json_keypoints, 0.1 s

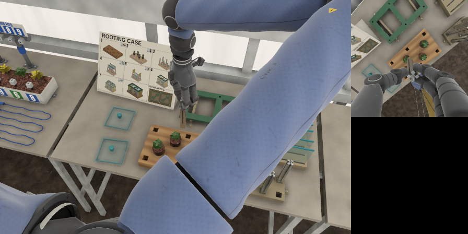R 699 -172 322, -1 -2 -100, -69 -72 2, 11, tips 0 -16 176, 15 17 177, -15 18 178. Base. Camera 31 -343 1111, 59 17 -79, 27 -96 -1
{"arm": {"points": [700.3, -169.7, 442.1, 709.4, -160.5, 321.8, 688.2, -182.9, 322.4], "thumb": [0.0, -16.0, 176.2], "index": [15.2, 16.6, 177.4], "middle": [-15.2, 18.0, 177.7]}, "base": [0.0, 0.0, 0.000]}

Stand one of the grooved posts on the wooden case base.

{"arm": {"points": [713.9, -122.0, 421.7, 719.3, -116.5, 301.5, 705.2, -131.2, 301.9], "thumb": [0.0, -0.3, 169.3], "index": [15.2, 5.0, 172.7], "middle": [-15.2, 5.3, 172.8]}}
